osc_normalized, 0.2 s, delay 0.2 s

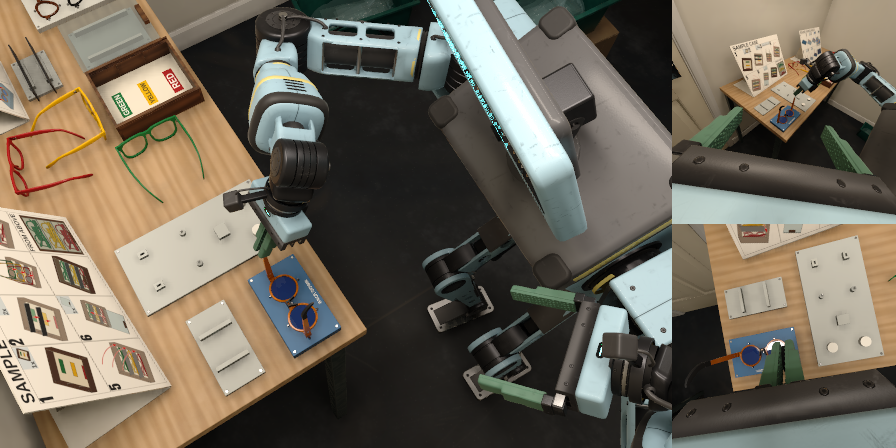R 536 -133 154, 42 5 -91, 13 -99 1, 5. L 337 213 398, 59 -68 -42, -77 -63 -6, 110. Base. Camera 592 323 1122, -17 -41 -90, -90 43 -2

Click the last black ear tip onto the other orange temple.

[0.000, 0.000, -0.025, 0.000, 0.000, 0.000, 0.99, 0.000, 0.000, 0.000, 0.000, 0.000, 0.000, -1.00, 0.000, 0.000, 0.000]
